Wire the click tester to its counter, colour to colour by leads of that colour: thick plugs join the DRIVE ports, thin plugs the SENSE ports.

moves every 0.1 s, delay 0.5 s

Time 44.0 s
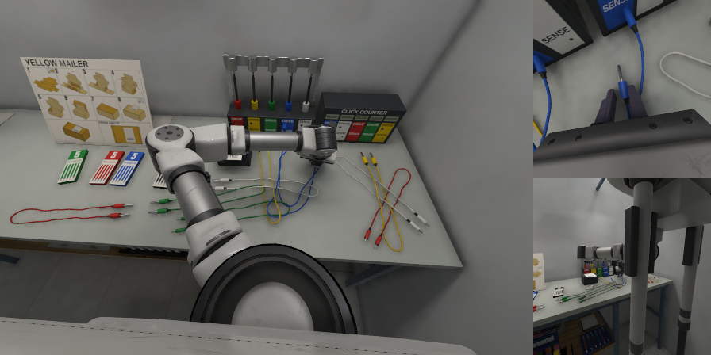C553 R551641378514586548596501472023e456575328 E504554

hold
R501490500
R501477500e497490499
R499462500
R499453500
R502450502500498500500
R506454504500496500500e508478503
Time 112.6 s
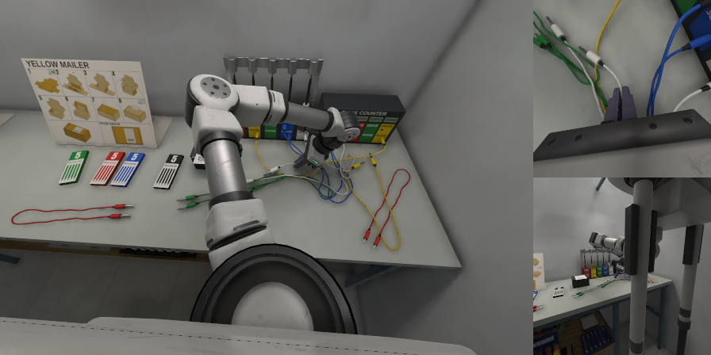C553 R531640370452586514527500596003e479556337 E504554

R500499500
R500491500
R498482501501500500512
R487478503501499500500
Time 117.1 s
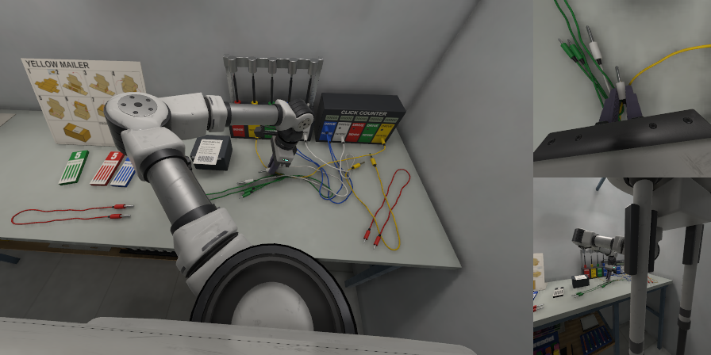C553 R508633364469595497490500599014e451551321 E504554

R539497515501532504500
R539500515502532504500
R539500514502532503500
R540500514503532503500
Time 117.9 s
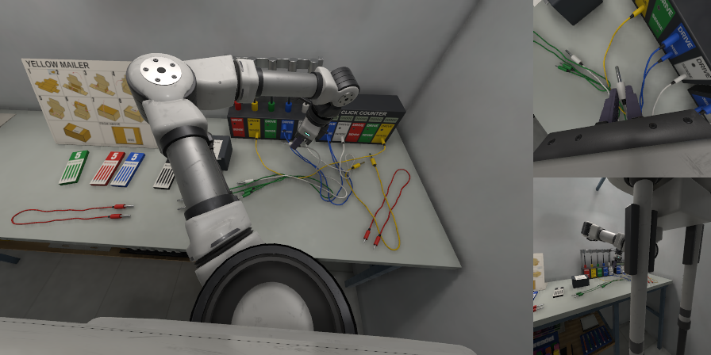C553 R534614373467592523558500582014e469542329 E504554

R542500513504531501500
R541503513504530500500
R536512514504526500500
R527521515503520499500
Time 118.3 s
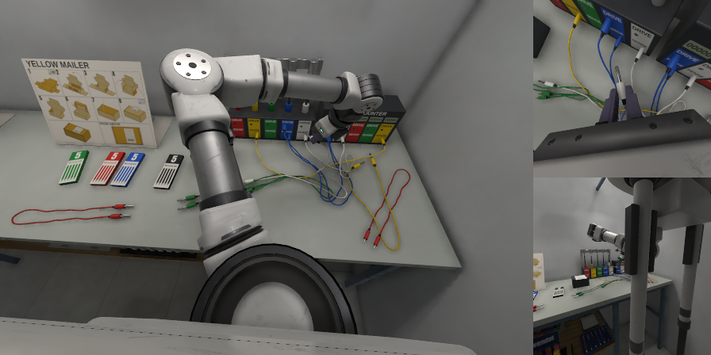C553 R552614379479589540589500546014e478543333 E504554

R515521512502511499500
R505516507
R501510504500501500500
R500506502
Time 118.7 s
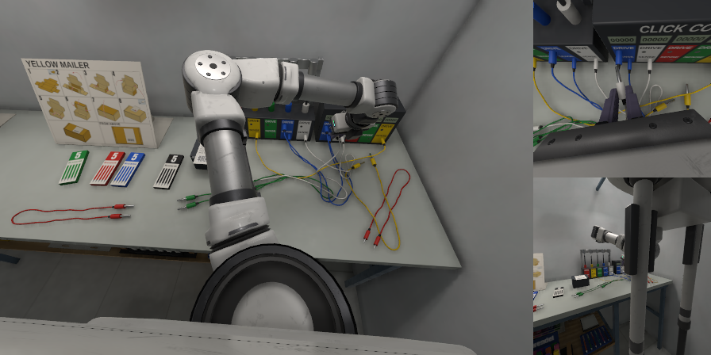C553 R568615384496587549600500508014e484547336 E504554

hold
R500501500
hold
hold
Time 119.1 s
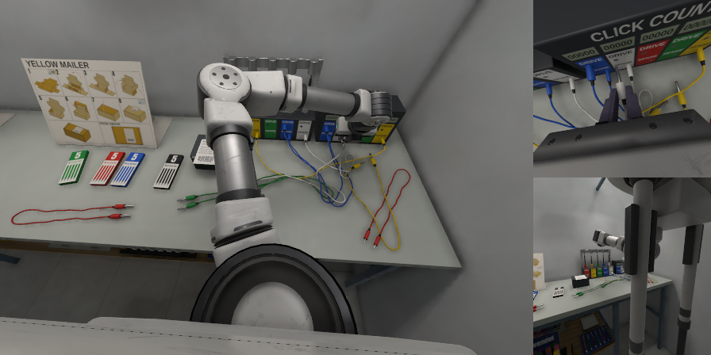C553 R574623389503586551600500493014e485552338 E504554

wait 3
R500499505
R500499511499500500500
R500500512
R501500510
R501500512
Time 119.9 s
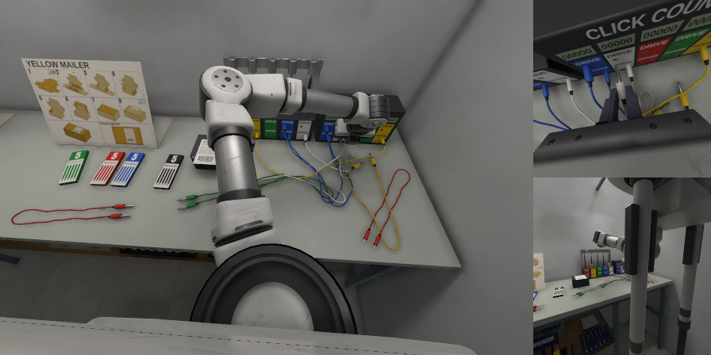C553 R574624389504586551600500493014e485552338 E504554

R501500514
R501500516e503507502
R501499518502500499500
R501500521504500499500
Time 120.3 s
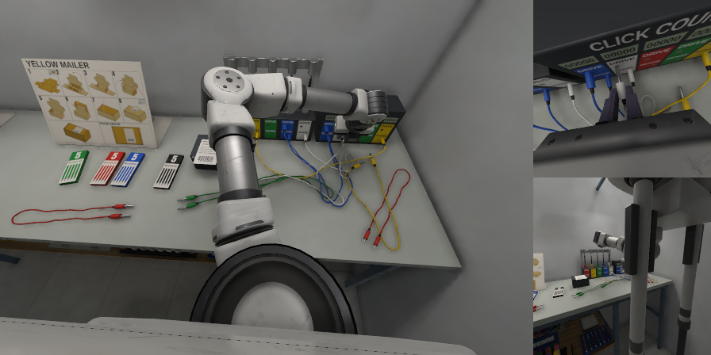C553 R574624393504586550600500493014e487553338 E504554

R501500522506500499500
R501500517
hold
hold
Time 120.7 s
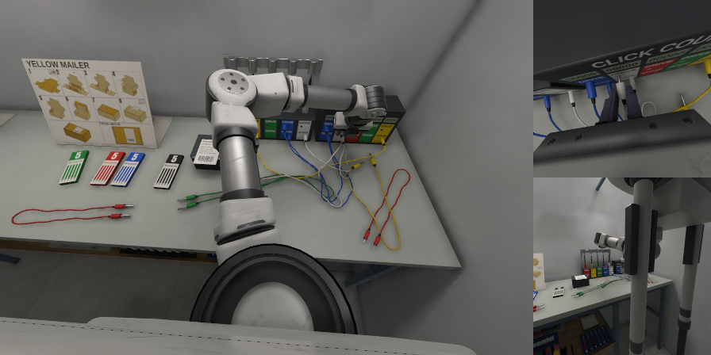C552 R574624397503587549600500493014e488555339 E504554

hold
hold
R500500507503500499500
R500500500501500499500
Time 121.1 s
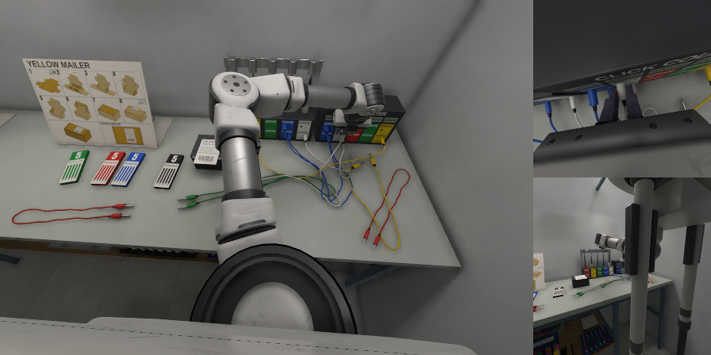C552 R574624400503587550600500493014e489555340 E504554

R500500499
hold
hold
R500500499500500501510
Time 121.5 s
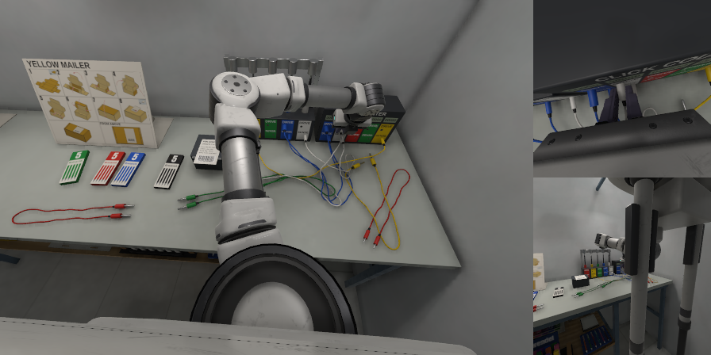C552 R574624400503587550600500493014e489555340 E504554

R500500499500500501509
hold
hold
hold
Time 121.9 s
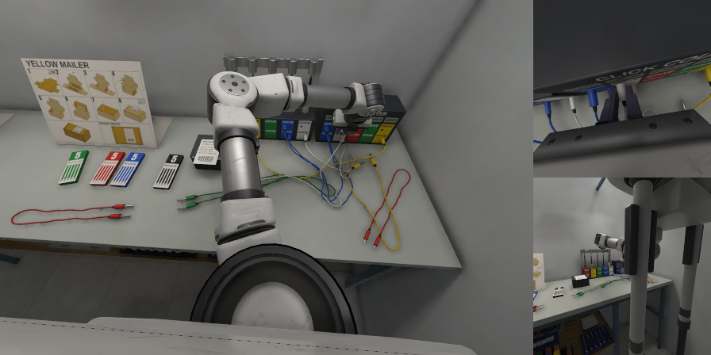C553 R574624400504586550600500493014e488555339 E504554

hold
R499495498
R499486493
R492478486500495500500
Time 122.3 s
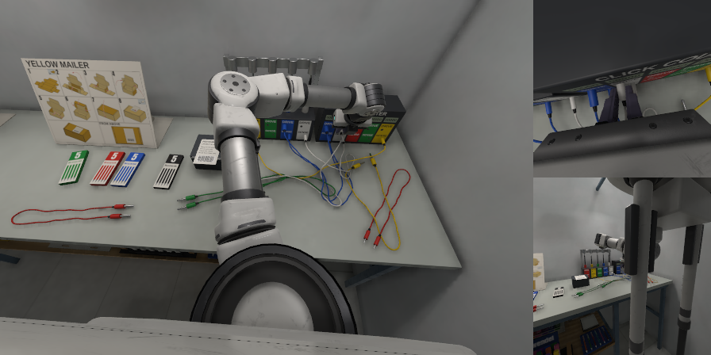C553 R574624399503586550600500493023e488555339 E504554

R480474480500487500500
R469479477500479500500
R459490478500473500500
R454497479499469500500
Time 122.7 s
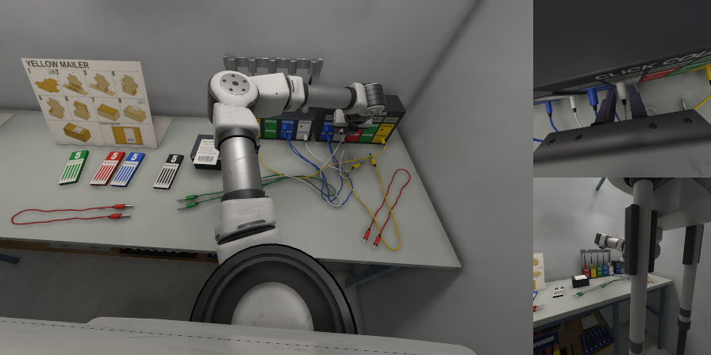C553 R574622399503586550600500493023e488553338 E504554

R452500480499468500500
R453500479499467501500
R453501478499467501500
R454501478499467500500
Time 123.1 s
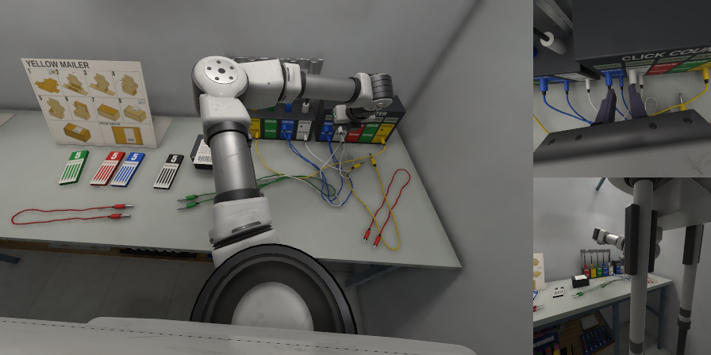C553 R564613390492586550599500516023e482545335 E504554

R454501478500467500500
R454500478500468501500e479501491
R455500477499468501500e479501490
R456501477499468500500
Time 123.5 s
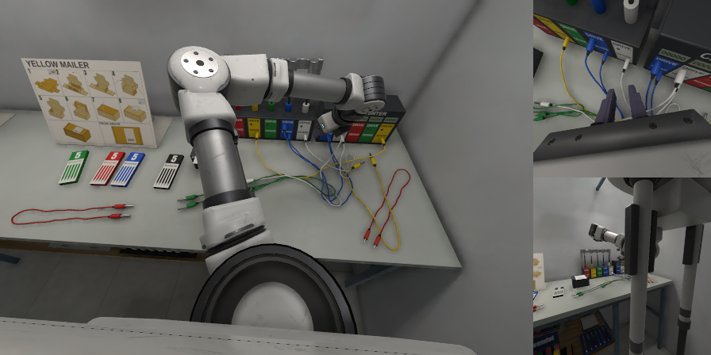C553 R544612381470586541580500559023e475541331 E504554

R456502476499468500500
R456507476499470500500
R458516478500473500500
R463525481500480500500
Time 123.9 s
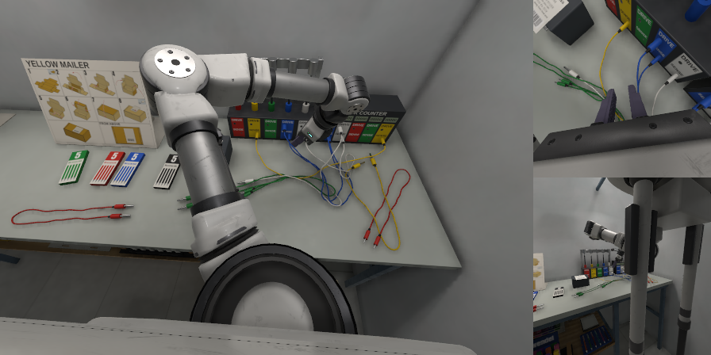C553 R524612371455586522543499590023e466541327 E504554

R470532484499488500500
R479530489499495500500
R488523494500498500500
R494514497
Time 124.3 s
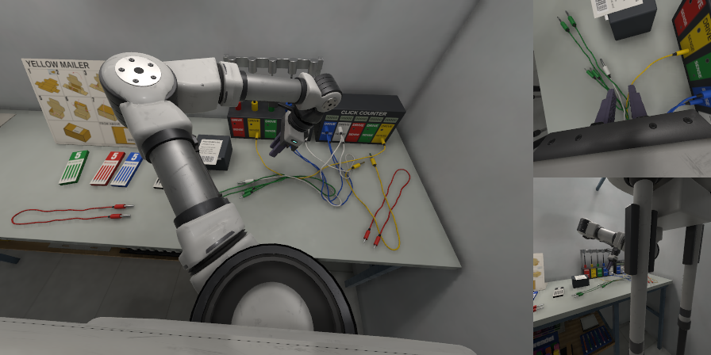C553 R502616360450587497494499600023e454541320 E504554

R498507498
R499503499
hold
hold
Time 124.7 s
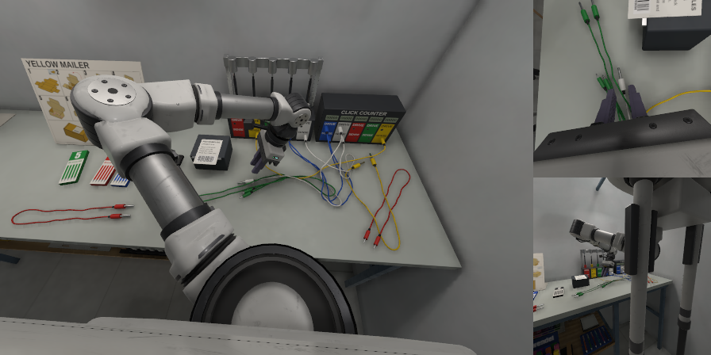C553 R493627355451587491482500598023e448547317 E504554

hold
hold
hold
R490501500
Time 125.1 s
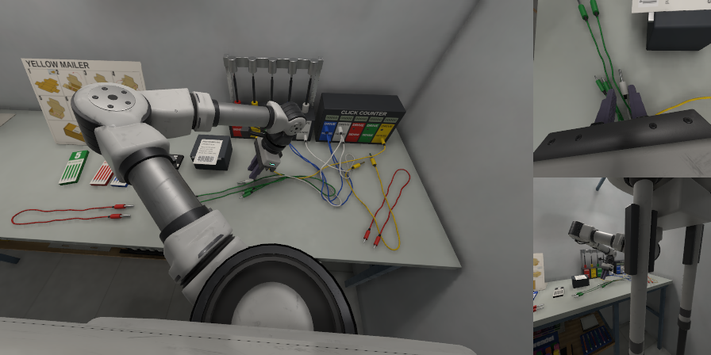C553 R491630355451587491482500598023e447548316 E504554

R480503500
R477508500
R480514500
R488520500
R497522499
R504517498
